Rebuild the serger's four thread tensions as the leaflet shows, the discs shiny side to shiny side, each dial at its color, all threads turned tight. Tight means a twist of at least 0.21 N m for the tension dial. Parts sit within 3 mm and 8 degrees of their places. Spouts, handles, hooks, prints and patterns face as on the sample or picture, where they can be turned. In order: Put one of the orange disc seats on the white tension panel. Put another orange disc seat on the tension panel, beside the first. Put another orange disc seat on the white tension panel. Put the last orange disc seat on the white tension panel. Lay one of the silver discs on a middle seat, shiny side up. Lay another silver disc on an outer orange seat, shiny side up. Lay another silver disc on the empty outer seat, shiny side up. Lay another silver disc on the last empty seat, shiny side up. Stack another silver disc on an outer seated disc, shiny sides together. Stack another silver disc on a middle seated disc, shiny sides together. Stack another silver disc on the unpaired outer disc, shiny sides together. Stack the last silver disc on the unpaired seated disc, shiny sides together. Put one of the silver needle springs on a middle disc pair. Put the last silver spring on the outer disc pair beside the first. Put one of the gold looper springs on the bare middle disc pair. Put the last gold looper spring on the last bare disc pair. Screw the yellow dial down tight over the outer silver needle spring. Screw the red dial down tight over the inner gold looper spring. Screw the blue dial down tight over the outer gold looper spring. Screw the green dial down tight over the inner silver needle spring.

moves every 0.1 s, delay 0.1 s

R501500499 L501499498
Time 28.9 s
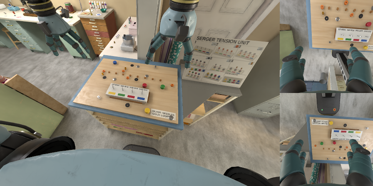C556 R523548319500600500401500515112t519434631i519566631m481566631r481434631e585506276 L425558345500600500599500485112t519566631i519434631m481434631r481566631e397504274 E509556

B502504499
B506514497
B512527494
R496500501 L496502502 B517539491
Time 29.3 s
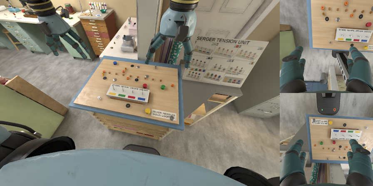C556 R522548319499600500401499515112t519434631i519566631m481566631r481434631e582507277 L424557346500600500599500485112t519566631i519434631m481434631r481566631e395505275 E509556

B521548489
B522552489
B522551489
B520546490
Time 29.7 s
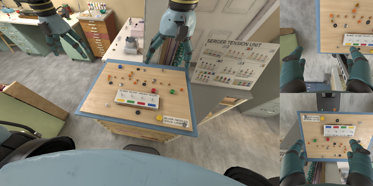C556 R523548319500600500401500515112t519434631i519566631m481566631r481434631e586506275 L425558345501600500599499485112t519566631i519434631m481434631r481566631e398504273 E509556

B517538491
B511526494
B505512497
hold
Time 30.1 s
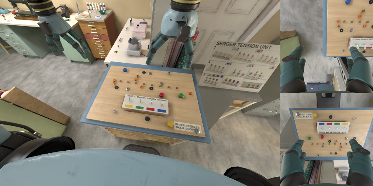C556 R524548318501600500401501515112t519434631i519566631m481566631r481434631e587506274 L426558345501600500599499485112t519566631i519434631m481434631r481566631e399504272 E509556

hold
hold
hold
hold
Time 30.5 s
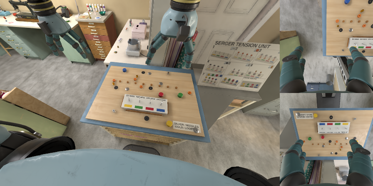C556 R523548319500600500401500515112t519434631i519566631m481566631r481434631e584507276 L425557345500600500599500485112t519566631i519434631m481434631r481566631e396505274 E509556

hold
hold
hold
hold
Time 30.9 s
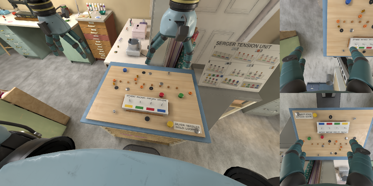C556 R523548319500600500401500515112t519434631i519566631m481566631r481434631e585506276 L425558345501600500599499485112t519566631i519434631m481434631r481566631e397504274 E509556

hold
hold
hold
hold
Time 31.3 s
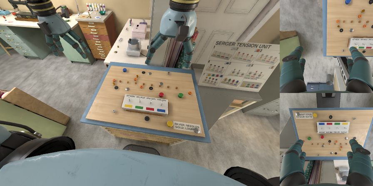C556 R523548319500600500401500515112t519434631i519566631m481566631r481434631e585506276 L425558345501600500599499485112t519566631i519434631m481434631r481566631e397504274 E509556

hold
hold
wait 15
L498499498500498500500
L490498498501493499500
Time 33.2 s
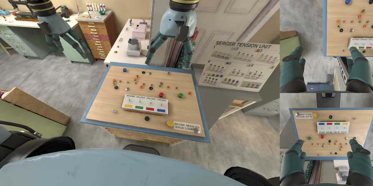C556 R523548319500600500401500515112t519434631i519566631m481566631r481434631e585506276 L425558345501600500599499485112t519566631i519434631m481434631r481566631e397505274 E509556

L477497498502484498500
L462497497503473496500
L448500494504463493500
L438507490503453490500
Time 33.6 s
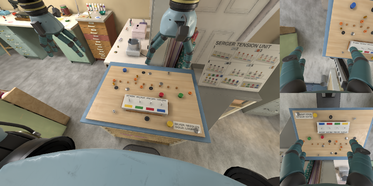C556 R523548319500600500401500515112t519434631i519566631m481566631r481434631e584506276 L415557345504600503600496507112t519566631i519434631m481434631r481566631e391508268 E509556

L434518487500446487500e467536474
L437531485496441484500e467546477
L447546486492438481500e470556482
L465561490487438479500e475564490
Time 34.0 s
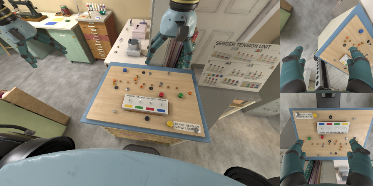C556 R523548319500600500401500515112t519434631i519566631m481566631r481434631e585507276 L393564341518598509572481567112t519566631i519434631m481434631r481566631e379523259 E509556

L488572497482440478500e483568502
L515577507477445479500
L542575517473452481500e503574532
L563567526470457486500e514565545
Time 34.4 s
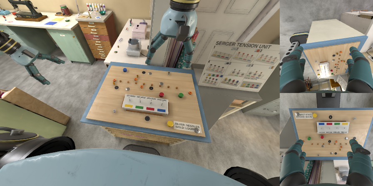C556 R523547319500600500401500515112t519434631i519566631m481566631r481434631e585506276 L391589342538592507505490599112t519566631i519434631m481434631r481566631e376547263 E509556

L578556535470462494500e526551556
L585542540471465503500e536534564
L587526541475468511500e544518567
L583510540481471518500e550504565
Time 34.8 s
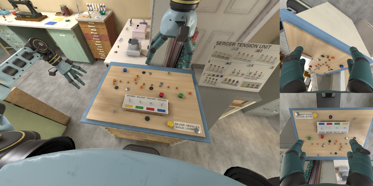C556 R523548319500600500401500515112t519434631i519566631m481566631r481434631e585506275 L421610355543590492455529585112t519566631i519434631m481434631r481566631e387562283 E509556

L575496537487473523500e553492559
L564486533494475525500e551481550
L552479529500477524500e547475540
L540476525505480522500e540474529
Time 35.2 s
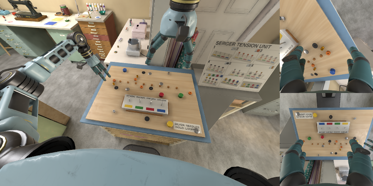C556 R523548319500600500401500515112t519434631i519566631m481566631r481434631e584506275 L444607368519598490425521563112t519566631i519434631m481434631r481566631e404557302 E509556

L530476520507483518500e534476522
L521480515507487514500e526482514
L513485509505491508500e518487510
L506492504503496504500
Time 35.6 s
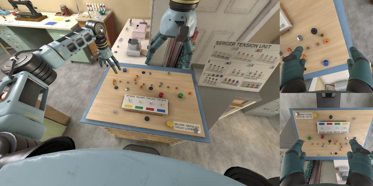C556 R523548319500600500401500515112t519434631i519566631m481566631r481434631e584506275 L451601374502600498413503550112t519566631i519434631m481434631r481566631e413550308 E509556

hold
hold
hold
hold
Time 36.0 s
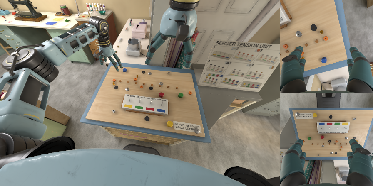C556 R523547319500600500401500515112t519434631i519566631m481566631r481434631e584506275 L452599375500600500412500548112t519566631i519434631m481434631r481566631e414549308 E509556

hold
hold
L501499497
hold
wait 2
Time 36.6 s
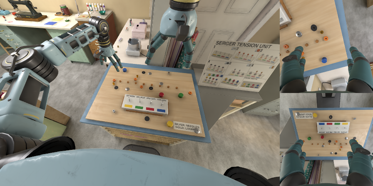C556 R523547319500600500401500515112t519434631i519566631m481566631r481434631e584506275 L452599375500600500413500548112t519566631i519434631m481434631r481566631e414549308 E509556

R508508501t500504500i500496500m500496500r500504500 L501508498t500495500i500505500m500505500r500495500
R516518505t500512500i500488500m500488500r500512500 L501519498t500488500i500512500m500512500r500488500
R528532510t500512500 L500535498t500488500i500512500m500512500r500488500
R536541513t500511500i500489500m500489500r500511500e526519499 L500547499500499500500t500489500i500511500m500511500r500489500
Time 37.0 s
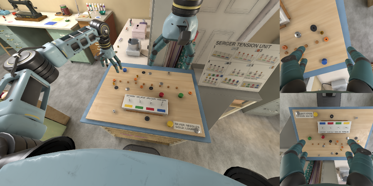C556 R527553321500600500401500515096t519445631i519556632m481556632r481444632e589509276 L453605375500600500413500548096t519555631i519444631m481444631r481556631e414551308 E509556

R541547515t500511500i500489500m500489500r500510500e528522498 L500554499t500489500i500511500m500511500r500489500
R543549516t500511495i500489498m500489498r500511498e527523497 L501554498t500489495i500511497m500511497r500489497
R543550516t500511490i500490493m500490493r500511493e525526497 L501544498t500489489i500511492m500511492r500489492
R543550516t500516482i500487486m500487486r500512486e522526497 L500532498t500484482i500514485m500514485r500486485
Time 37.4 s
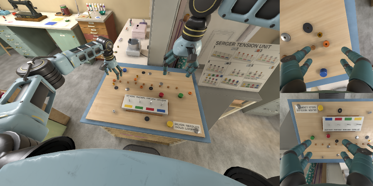C556 R542571327500600500401500515069t519459627i519544629m481544629r481456629e598518274 L452624374500600499412500548068t519541626i519457629m481457629r481543629e415559308 E509556

R543550515t500514485i500484483m500484483r500516483e519525497 L500518498t500486485i500515483m500515483r500485483
R542550515t500510489i500487486m500487486r500513486e517524497 Lt500490489i500512486m500512486r500488486
R542550516t500507494i500491490m500491490r500510490e514524498 Lt500496496i500509491m500509491r500491491
R543550516t500502498i500494494m500494494r500507494e512524499 Lt500497497i500503496m500503496r500497496
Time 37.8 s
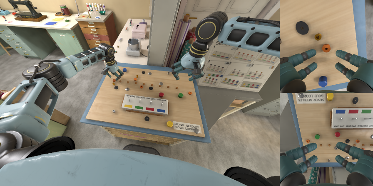C556 R556589333500600499401500515037t519474611i519527613m481527613r481473613e605526273 L452629374500600500412500548037t519526611i519473612m481473612r481527612e416561308 E509556

R543550517t500502498i500498497m500498497r500502497e510524499 Lt500497499i500503498m500503498r500497498
R543550516t500501499i500498498m500498498r500502498e507523501 Lt500499499
R542550516t500503499i500497499m500497499r500503499 Lt500496497i500508496m500508496r500492496
R542550516t500501500i500499500m500499500r500500499 Lt500498499i500502499m500502499r500498499
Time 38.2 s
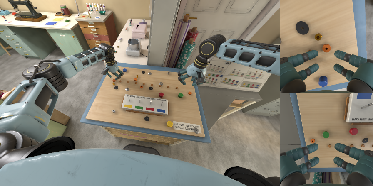C556 R573609339500600499401500515030t519477609i519524609m481524609r481477609e608535273 L452629374500600500412500548028t519523608i519478609m481478609r481522609e416561308 E509556

R541550517r500501500 Lt500495498i500507496m500507496r500493496
R538548515t500499500 Lt500501502i500498501m500498501r500502501
R529541512 Lt500502501
R519532507
